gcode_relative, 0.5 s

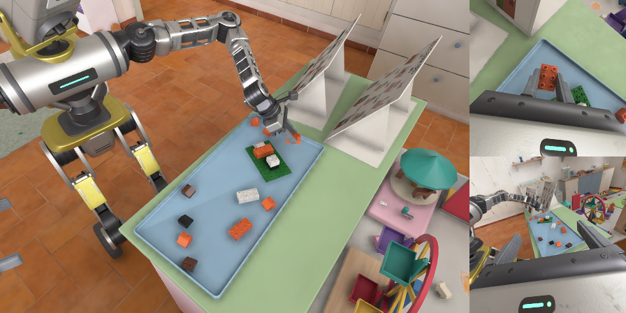R 456 -239 343, 10 98 -17, 99 -10 3, 110. L 465 497 74, 50 41 -76, 63 -77 0, 30. Base. Camera 856 -93 774, -49 42 -76, 65 76 0

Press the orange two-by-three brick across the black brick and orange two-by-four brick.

T2 G91 G1 X-9.8 Y-33.8 Z13.0 A0.3 B0.0 C-20.3 S20.7
